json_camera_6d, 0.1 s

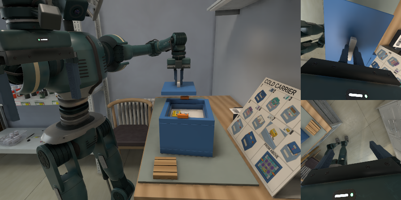R -186 3 333, 5 95 31, -49 29 -82, 110. L 144 -90 926, 4 95 30, 99 1 -16, 15. Base. Camera 445, -5 -95 -31
{"right": {"position": [-0.186, 0.003, 0.333], "rotation": [0.870, 0.110, -0.480, -0.490, 0.290, -0.822], "gripper": 0.110}, "left": {"position": [0.144, -0.090, 0.926], "rotation": [0.155, -0.307, 0.939, 0.987, 0.005, -0.161], "gripper": 0.015}, "base": [0.000, 0.000, 0.000]}

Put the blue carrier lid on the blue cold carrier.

{"right": {"position": [-0.186, 0.003, 0.333], "rotation": [0.870, 0.110, -0.480, -0.490, 0.291, -0.822], "gripper": 0.110}, "left": {"position": [0.146, -0.080, 0.864], "rotation": [0.178, -0.307, 0.935, 0.983, 0.009, -0.184], "gripper": 0.000}, "base": [0.000, 0.000, 0.000]}
